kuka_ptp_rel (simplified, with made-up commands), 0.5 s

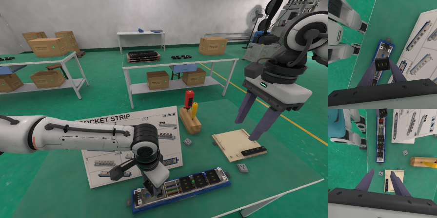R joints 126 75 -103 119 -71 104 -38, 350 -341 1107, 0 0 -100, 99 -11 0, 61. L joints 90 9 -104 106 87 -76 37, 339 -20 898, -1 0 -100, 87 50 0, 50. Torso joints 407. Base. Camera 154 -21 1389, 77 -19 -61, -24 -97 0

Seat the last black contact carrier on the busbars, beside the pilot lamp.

R: PTP_REL {A1 -0.01, A2 -0.01, A3 0.00, A4 0.06, A5 -0.01, A6 -0.03, A7 0.07}
L: PTP_REL {A1 -2.99, A2 -12.65, A3 0.45, A4 -12.18, A5 -0.14, A6 -0.41, A7 -25.72}
L: GRIP(40.0)
